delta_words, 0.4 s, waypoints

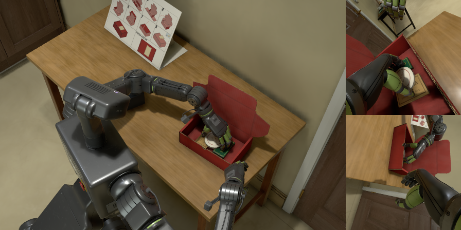R 235 1389 745, 58 79 20, -31 -1 95, 50, tips 15 14 124, 21 79 125, 4 79 125, -12 80 122, -27 82 109. L 149 1463 967, 0 100 -1, -78 0 63, 83, tips 15 6 125, 21 -91 126, 4 -95 125, -13 -91 122, -27 -89 109. Base. Camera 1497, -1 80 60, 100 1 0

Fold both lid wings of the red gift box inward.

R right 0 close 1t500500500i500499500m500499500r500500499l500500500 L right 1 up 8 away 1 open 13t499503499i500488500m500492500r501489500l499487496 B500500500
